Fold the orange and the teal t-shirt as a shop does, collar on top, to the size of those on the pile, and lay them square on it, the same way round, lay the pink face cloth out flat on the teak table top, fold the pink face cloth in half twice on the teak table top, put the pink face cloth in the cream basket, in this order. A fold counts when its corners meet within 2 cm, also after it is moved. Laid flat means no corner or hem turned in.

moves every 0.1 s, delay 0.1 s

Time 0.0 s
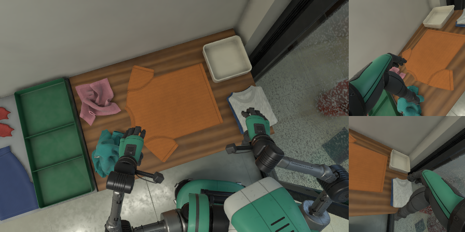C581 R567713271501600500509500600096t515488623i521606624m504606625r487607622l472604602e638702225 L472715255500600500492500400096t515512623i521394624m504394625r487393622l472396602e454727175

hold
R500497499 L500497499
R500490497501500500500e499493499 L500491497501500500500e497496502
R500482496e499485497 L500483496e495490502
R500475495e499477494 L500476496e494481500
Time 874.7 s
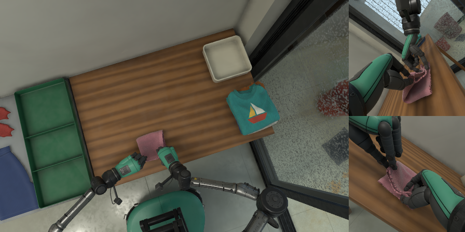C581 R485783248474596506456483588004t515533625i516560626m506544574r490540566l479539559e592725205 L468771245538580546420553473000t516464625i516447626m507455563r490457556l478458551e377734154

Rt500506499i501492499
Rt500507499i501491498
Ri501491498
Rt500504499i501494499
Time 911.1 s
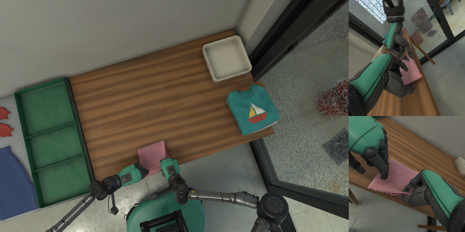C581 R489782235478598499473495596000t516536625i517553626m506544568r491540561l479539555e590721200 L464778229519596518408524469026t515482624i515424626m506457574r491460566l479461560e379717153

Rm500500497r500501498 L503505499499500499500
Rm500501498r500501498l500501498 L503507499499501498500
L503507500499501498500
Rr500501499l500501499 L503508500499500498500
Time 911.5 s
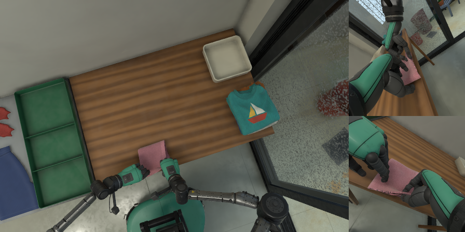C581 R489782235478598499473495596000t516536625i517554626m506544565r490541558l479540553e590721200 L465780228521596517408526469026t515482624i515424626m506457574r491460566l479461560e380718154

L502508500
L501508500499500499500
L501507500
L501506500
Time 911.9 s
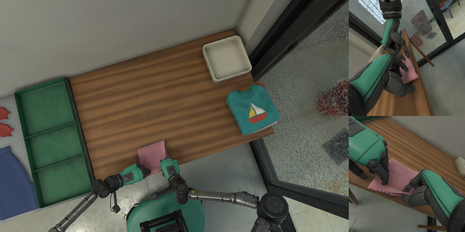C581 R489782235478598499473495596000t516536625i517554626m506545565r490542558l478541552e590721200 L466784229523596515409527469026t515482624i515424626m506457574r491460566l479461560e381721154

L500504500
hold
hold
hold
L501500500501500498500t500495500i499505500
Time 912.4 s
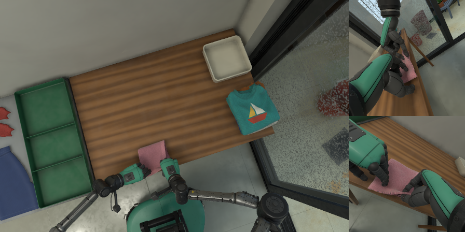C581 R489782235478598499473495596000t516536625i517554626m506545565r490542558l478541552e590721200 L466785229523596515409527469026t515482624i515424626m506457574r491460566l479461560e381722154

L502500501502500496500
L502500501502500496500t500495500i500506500
L503500501t500496500i500507500
L503498501500500501500t500496500i500507500
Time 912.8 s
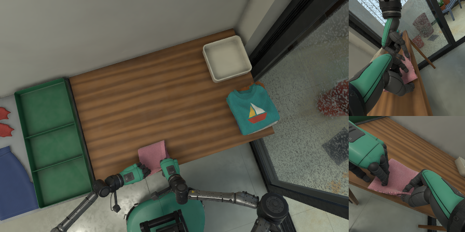C581 R489782235478598499473495596000t516536625i517554626m506545565r490542558l478541552e590721200 L467785229527595517410531469019t515477624i515429626m506457574r491460566l479461560e382724152

L504498501498500505500t500496500i500507500
L505497501497500508500t500496500i501507499
L506497501496500511500t500496500i501508499e505479520
L505497501496500510500t500496500i501507500e506480519
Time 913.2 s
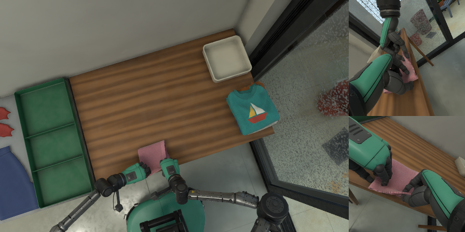C581 R489782235478598499473495596000t516536625i517554626m506545565r490542558l478541552e590721200 L468784229520597515408524468010t515472624i515437626m506457574r491460566l479461560e382721156

L504497501497501509500t500496500e506484516
L504499501498501507500t500496500i501506500e506489512
L504499501498500506500t500496500i501507499
R500499500 L503499501498500504500t500495500i501507499
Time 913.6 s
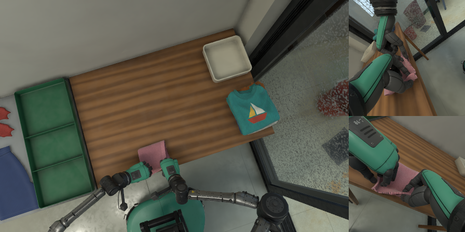C581 R489782235478598499473495596000t516536625i517554626m506545565r490542558l478541552e590721200 L470784230509599511406512468003t515468624i516443626m506457574r491460566l479461560e385715162

L502499500499500503500t500495500i501506499
Lt500494500i501506499
Lt500493499
L500500500t500492499i501507498
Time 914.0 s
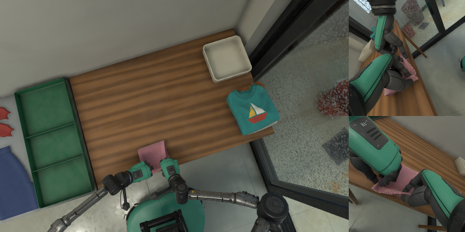C581 R489782235478598499473495596000t516536625i517554626m506545565r490542558l478541552e590721200 L470783230505599510406508468000t515465625i517446626m506457574r491460566l479461560e386713164

Lt500494499i500505499
Lt500489497i501509497m500500498r500500498l500500498
Lt501487496i502511496m500500497r500500497
Lm500500497l501500497
R500498500501500500500 L500498500500500499500m500500497r499500497
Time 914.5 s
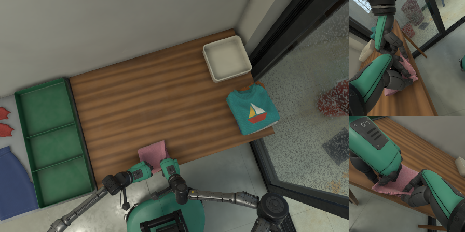C581 R489782235478598499473495596000t516536625i517554626m506545565r490542558l478541552e590721200 L470783230505599510406508468000t515465626i517448626m506457572r491460564l479461558e386713165

R500496500 L499496500501500498500t500486496i501510496m500500497r499500497l501500498
R500493500502500500500 L499493500501500498500m500500497r500500497l500500498
R500492500502499501500 L499491500502500497500m500500497r500500497l500500498
R500491500502499501500 L499489500502500497500m500500497l500500498
